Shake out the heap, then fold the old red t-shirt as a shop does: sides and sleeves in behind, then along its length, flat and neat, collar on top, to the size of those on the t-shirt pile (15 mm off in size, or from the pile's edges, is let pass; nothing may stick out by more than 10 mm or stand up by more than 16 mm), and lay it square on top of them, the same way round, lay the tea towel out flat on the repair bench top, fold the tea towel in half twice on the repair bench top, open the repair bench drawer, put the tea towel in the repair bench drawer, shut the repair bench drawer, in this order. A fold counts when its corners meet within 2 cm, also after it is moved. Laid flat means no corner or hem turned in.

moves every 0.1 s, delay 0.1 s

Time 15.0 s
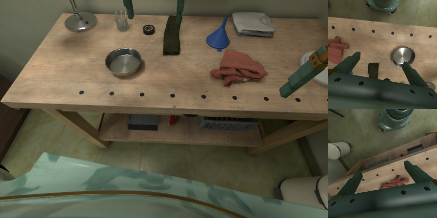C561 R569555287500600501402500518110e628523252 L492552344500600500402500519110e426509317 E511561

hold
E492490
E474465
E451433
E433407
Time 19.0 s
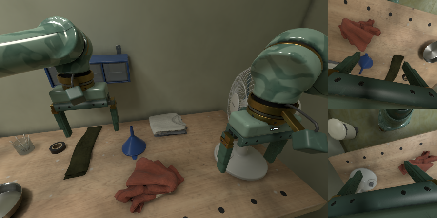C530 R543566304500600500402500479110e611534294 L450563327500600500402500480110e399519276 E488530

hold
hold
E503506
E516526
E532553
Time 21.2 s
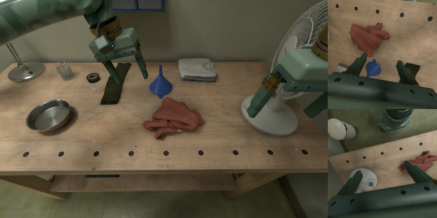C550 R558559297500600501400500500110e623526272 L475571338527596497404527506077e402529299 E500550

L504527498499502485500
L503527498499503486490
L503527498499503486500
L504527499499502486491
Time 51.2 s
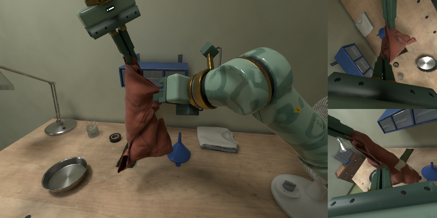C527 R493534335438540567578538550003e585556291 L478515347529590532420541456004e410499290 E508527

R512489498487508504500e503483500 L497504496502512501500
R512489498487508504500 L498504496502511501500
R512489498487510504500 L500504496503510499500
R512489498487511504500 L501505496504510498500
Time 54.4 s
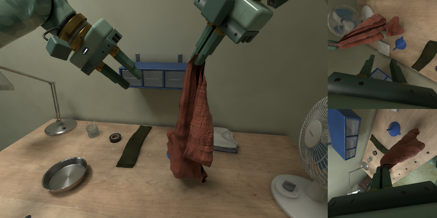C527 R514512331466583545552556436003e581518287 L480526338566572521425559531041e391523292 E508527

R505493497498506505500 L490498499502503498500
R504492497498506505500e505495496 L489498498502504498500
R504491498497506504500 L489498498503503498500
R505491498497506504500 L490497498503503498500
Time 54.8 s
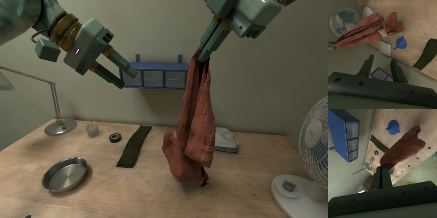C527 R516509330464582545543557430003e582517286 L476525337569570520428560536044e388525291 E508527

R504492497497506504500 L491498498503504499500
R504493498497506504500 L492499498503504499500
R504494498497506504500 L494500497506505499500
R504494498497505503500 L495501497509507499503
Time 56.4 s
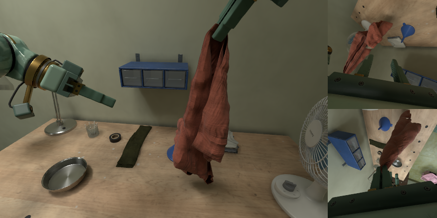C527 R522500327461582542507548413003e585511282 L466539332582554520459530586047e373544278 E508527

R503496497497505503500 L497525493511509500500
R503496497497504503500 L497526493511509499503
R502496497497504503500 L497527493511509499500
R502497497498505503500 L498528493511509500500
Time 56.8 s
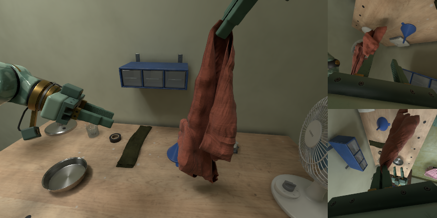C527 R523498326461582542499545411003e586510281 L465550329585550518471515595050e369549272 E508527

R503497497498505503500 L498529492511509500500
R503497497497505503500 L498530491510509499500
R502497497498504502500 L499526493509507499500
R501498497499503501500 L499520495507505500500
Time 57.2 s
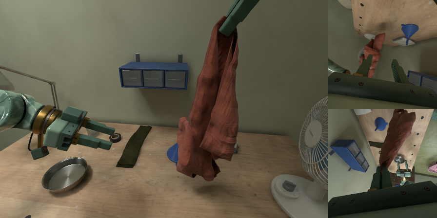C527 R524497325460582541490541409003e586510281 L464563326587546514484500599050e367552267 E508527

R501499498499502501500 L499512496504503500500
hold
hold
hold
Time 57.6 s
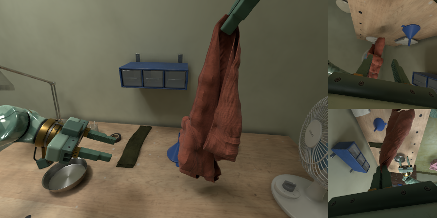C527 R524497324460582541487540409003e586510281 L463569325588545513489493599050e366553264 E508527

hold
hold
hold
hold
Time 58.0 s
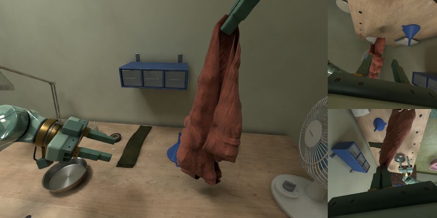C527 R524497324460582541487540409003e586510281 L463569325588545513489493599050e366553265 E508527

hold
hold
hold
hold
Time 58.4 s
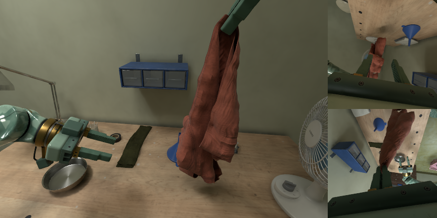C527 R524497324460582541487540409003e586510281 L463569325588545513489493599050e366553265 E508527

hold
hold
hold
hold
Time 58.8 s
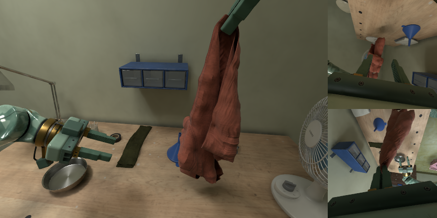C527 R524497324460582541487540409003e586510281 L463569325588545513489493599050e366553265 E508527

hold
hold
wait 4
R501499500501497499500 L502499499
R501499500503495498500 L504498499500501500500
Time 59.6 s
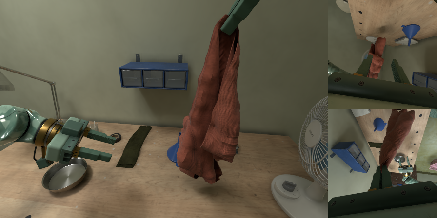C527 R524497324460582541487540409003e586510281 L463569325588545513489493599050e366553265 E508527

R500500501504492496500 L506497498
R500500501505489495500 L507496498500501500500
R500499501506488494500 L507495498500501499500
R501499502506489494500 L508495498500502499500
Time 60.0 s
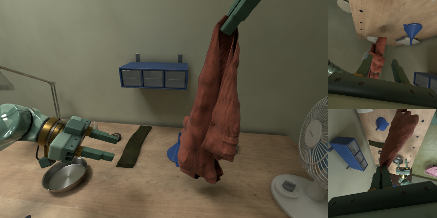C527 R525497325459582541500545411003e587509281 L466568324588545512490493599050e367554266 E508527

R501499502505489494500 L508495497
R500499502505489494500 L507495498500501499500
R500500501506488494500 L508495498499501499500
R500500501506488494500 L508495498499501499500
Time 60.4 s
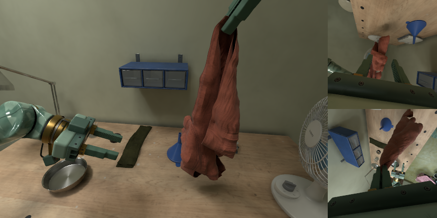C527 R525497326460582541519551416003e587508280 L469566323589544510492493599050e368555269 E508527

R501499502506489494500 L508495498500501499500
R500499502505489495500 L508495497500501499500
R500499501505488494500 L507495497500502499500
R501500501506488494500 L507496498e503498506
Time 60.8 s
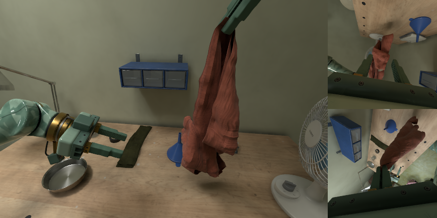C527 R525497327460582541538556426003e587507279 L473564323590543508494494600050e369556272 E508527

R501499501506489494500 L508495498500501499500
R501499502506489494500 L508495498500501499500
R500499502506488495500 L507495497
R500500501505488495500 L507495497500501500500
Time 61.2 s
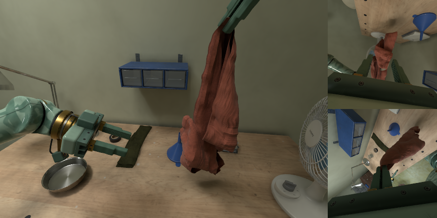C527 R525497328460582541555557440003e587506278 L476562322591542506496495600050e371555274 E508527

R500500501505489494500 L508495498499502499500
R500499502506489494500 L508495498
R500499502506489494500 L507495498500501499500
R501499501505488494500 L507495497
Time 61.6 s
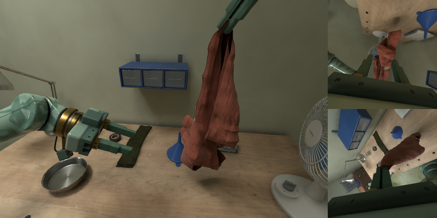C527 R525497329460582541570556455003e587506278 L479560321591541504498496600050e373555277 E508527

R501499501506488494500 L508496498500501499500
R500500502506489494500 L508496498500502499500
R500500502505489495500 L508495498
R500499501505488495500 L507495498500501499500
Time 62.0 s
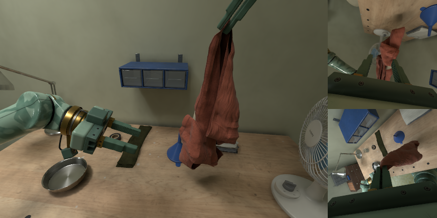C527 R525497330460582541581552473003e587505277 L482558320592540502500496600050e374556279 E508527

R501499501506488494500 L507495497
R501499501506489494500 L508495497499501499500
R500499502506489494500 L508495497499502500500
R500499502505489494500 L507496498500502500500
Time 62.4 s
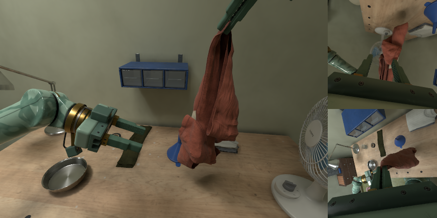C527 R525497331460582541588547493003e587504277 L486556319592539500501496600050e376556282 E508527

R500500501504491496500 L506496499
R500500500503493497500 L504497499500500499500
hold
hold
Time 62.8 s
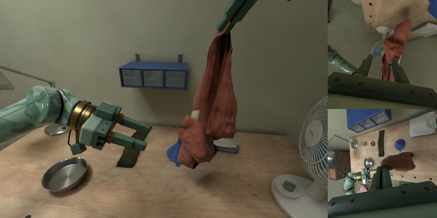C527 R525497332460582541591540508003e587504277 L488555319592538499503496600050e378556284 E508527

R500499499501500500500 L500499499
hold
hold
hold
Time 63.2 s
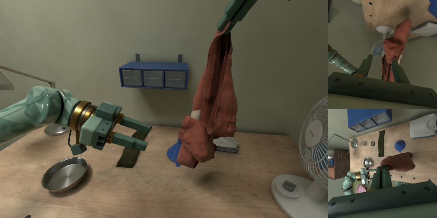C527 R525497332460582541591540509003e587504277 L489555319592538499503496600050e378556284 E508527

hold
hold
hold
hold
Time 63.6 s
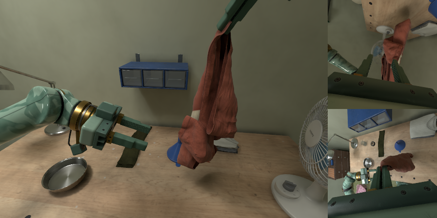C527 R525497332460582541591540509003e587504277 L489555319592538499503496600050e378556284 E508527

hold
hold
hold
hold
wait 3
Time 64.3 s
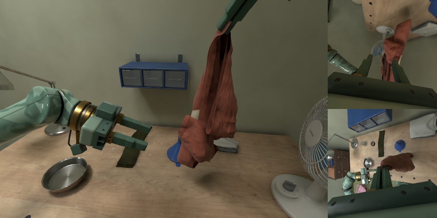C527 R525497332460582541591540509003e587504277 L489555319592538499503496600050e378556284 E508527

hold
hold
hold
L503501503499503500500
L507503508498505500500
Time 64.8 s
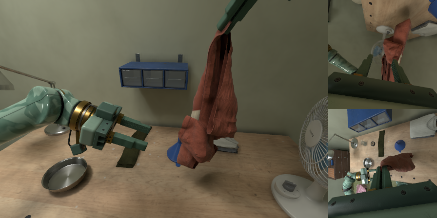C527 R525497332460582541591540509003e587504277 L489555319592538498503497600050e378556284 E508527

L512504513498508499500
R500500500 L515505517497510499500
L516506518496510500500
L515506518497510500500
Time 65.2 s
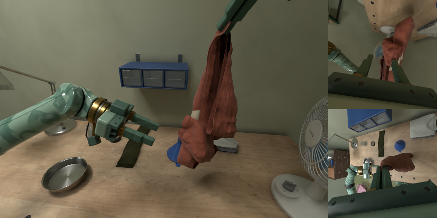C527 R525497332460582541591540509003e587504277 L494557325592537485516501599050e386559292 E508527

L515505518497510499500
L515505519497510499500
L515505519497510499500e537505519
L515505518496510499500e542506518
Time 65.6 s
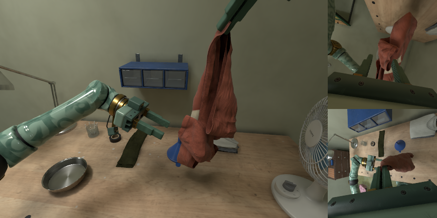C527 R525497332460582541591540509003e587504277 L500559334588535468532505595050e400562302 E508527

L515505518496510500500e546505517
L514505518497510500500e549505514
L512504515498508499500e545504510
L509503510498505500500e535503505
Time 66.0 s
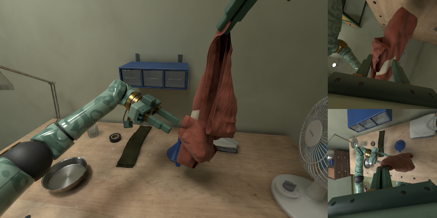C527 R525497332460582541591540509003e587504277 L506562342582532453547510588050e420564309 E508527

L504502504499502500500e519502503
hold
L500499500
hold
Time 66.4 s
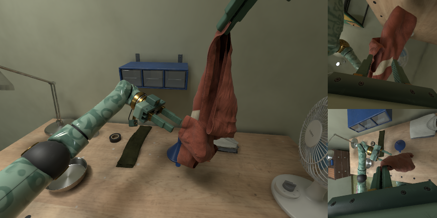C527 R525497332460582541591540509003e587504277 L508563344581531450550511586050e430565310 E508527

hold
hold
hold
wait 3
L500502495500500500496
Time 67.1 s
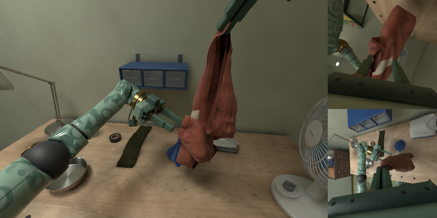C527 R525497332460582541591540509003e587504277 L508562344581531450549511586050e430565310 E508527

L501505491500500500492e497511497
L501506490e499514497
L503504490e500513496
L505503490e499510497
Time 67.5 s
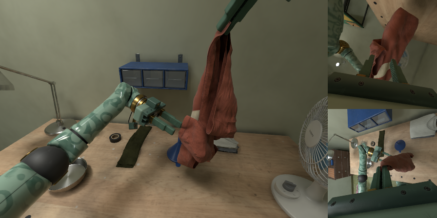C527 R525497332460582541591540509003e587504277 L509564341581531450549511586042e428569309 E508527

L506503489e498509497
L506503489
L507502490500500500492
L505501493
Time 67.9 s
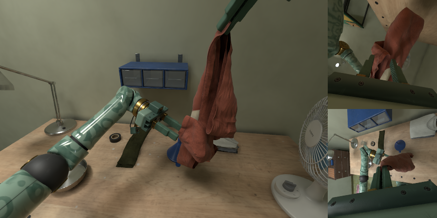C527 R525497332460582541591540509003e587504277 L511566337581531450549511586042e428573308 E508527

L503501496
hold
hold
L500499500500500500489
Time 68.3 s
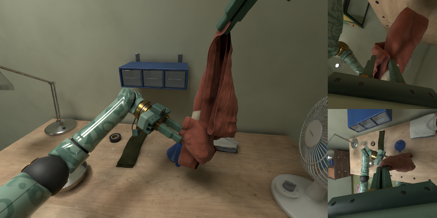C527 R525497332460582541591540509003e587504277 L513567335581531450549511586034e428574307 E508527

hold
hold
L499500499500500500489
hold
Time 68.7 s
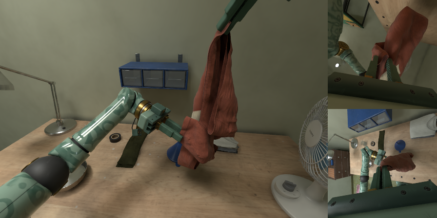C527 R525497332460582541591540509003e587504277 L513566335581531450549511586023e428574307 E508527

L500499499
hold
hold
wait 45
L500500499500501500494
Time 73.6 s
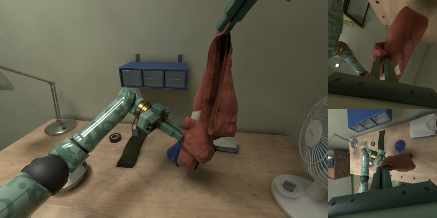C527 R525497332460582541591540509003e587504277 L513566335581531450549511586012e428574307 E508527

L500500499500500500494
hold
hold
hold
L500499500
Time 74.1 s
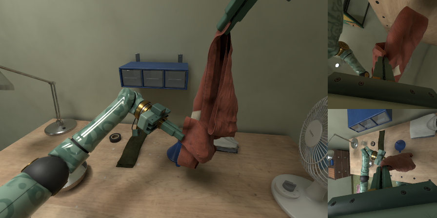C527 R525497332460582541591540509003e587504277 L513567335581531450549511586003e428574307 E508527

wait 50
R500497499 L500497499
R500492498e499491496 L500492498e502492499
R500484497e500481492 L499485498e504484497
R500477496e499473490 L499478498501500500500e505477496
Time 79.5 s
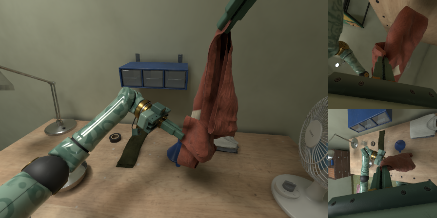C528 R525496332460582541591540509003e587503276 L513566335581531450549511586003e428574307 E508527

R500474497e496470489 L500474498e505473497
R500473499e495471490 L500473499e505473497
R500475501e495473492 L500476500e505474497
R500478500e497476494 L500478500e504475497
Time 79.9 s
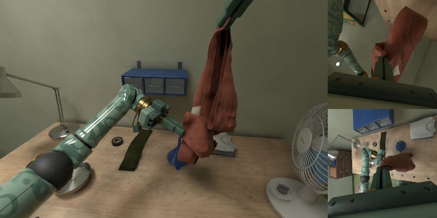C527 R526495334460582541591540509003e586500275 L513564338581531450549510586003e431572309 E508527

R500480499e498478494 L500480499e504476497
R500479499e498477494 L500479499e504477497
R500480500e498477495 L500480500e504477497
R500479500e497477495 L500479500500500500500e504476497
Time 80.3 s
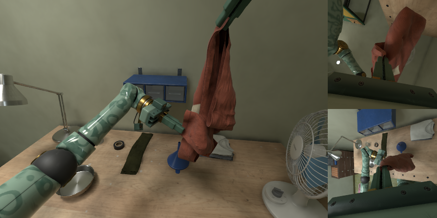C527 R526495337460582541591540509003e585499275 L514564341581531450549511586003e433571310 E508527

R500480501e497477495 L500480499e505477497
R500480500e498477495 L500481500e505478497
R501484500e501480497 L500485500e505480496
R501491500e503486498 L500491500e504486497
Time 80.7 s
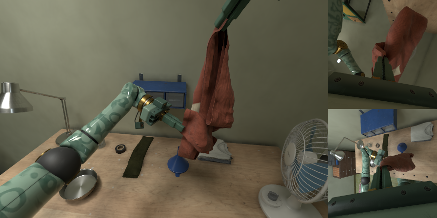C527 R526495340460582541591540509003e584498275 L514565343581531450549511586003e435570311 E508527

hold
hold
hold
R499498499
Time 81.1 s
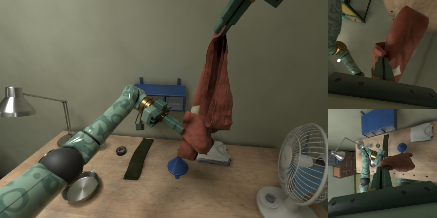C527 R527497341460582541591540509003e585498276 L514567344581531450549511586003e436571311 E508527

hold
hold
hold
hold
